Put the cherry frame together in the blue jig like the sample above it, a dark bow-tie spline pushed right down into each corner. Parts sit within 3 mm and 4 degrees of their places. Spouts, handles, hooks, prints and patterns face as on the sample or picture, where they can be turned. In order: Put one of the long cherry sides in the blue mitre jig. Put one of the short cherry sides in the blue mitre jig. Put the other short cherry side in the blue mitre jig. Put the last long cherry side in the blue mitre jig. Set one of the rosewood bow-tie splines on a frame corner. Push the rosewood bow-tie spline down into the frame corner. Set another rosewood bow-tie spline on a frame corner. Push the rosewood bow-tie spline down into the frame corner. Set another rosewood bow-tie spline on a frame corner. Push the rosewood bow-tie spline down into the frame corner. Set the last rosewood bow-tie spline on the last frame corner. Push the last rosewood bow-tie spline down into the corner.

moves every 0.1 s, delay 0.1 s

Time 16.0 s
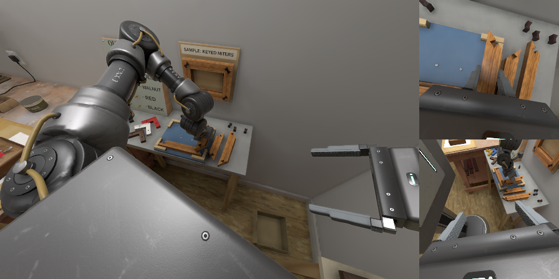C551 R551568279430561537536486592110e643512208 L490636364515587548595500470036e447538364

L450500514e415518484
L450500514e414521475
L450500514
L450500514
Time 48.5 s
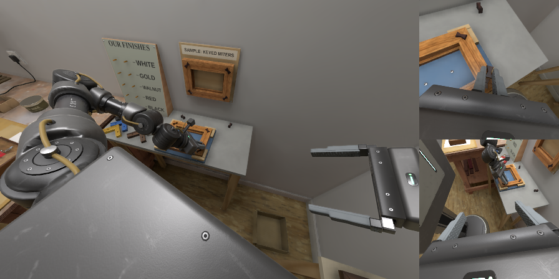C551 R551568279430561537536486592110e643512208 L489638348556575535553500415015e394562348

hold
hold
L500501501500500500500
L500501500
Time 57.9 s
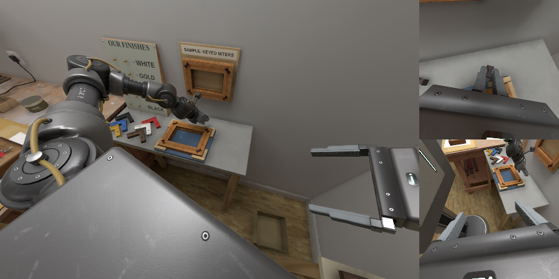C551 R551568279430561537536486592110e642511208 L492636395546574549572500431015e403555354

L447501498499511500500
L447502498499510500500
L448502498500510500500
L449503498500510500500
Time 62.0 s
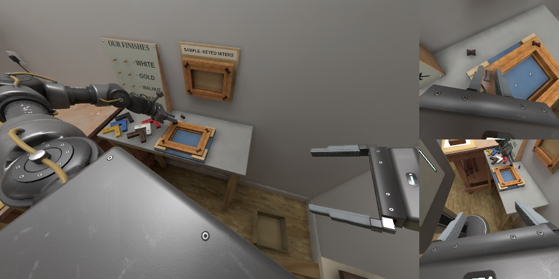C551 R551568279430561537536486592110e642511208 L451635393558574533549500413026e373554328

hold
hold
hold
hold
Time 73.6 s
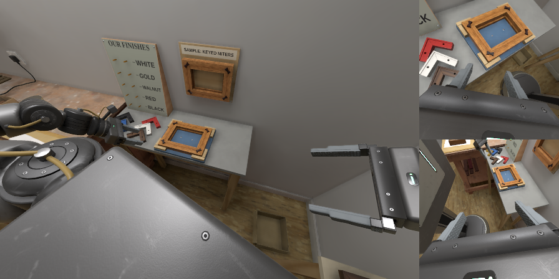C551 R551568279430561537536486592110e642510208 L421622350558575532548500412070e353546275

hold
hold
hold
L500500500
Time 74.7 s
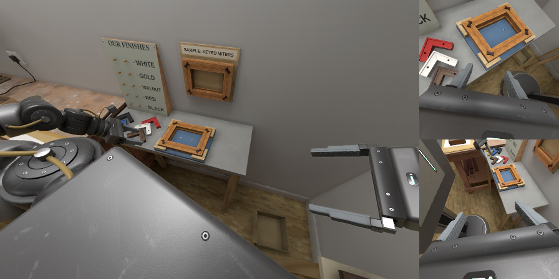C551 R551568279430561537536486592110e642511208 L421622350558575532548500412070e353546275

done
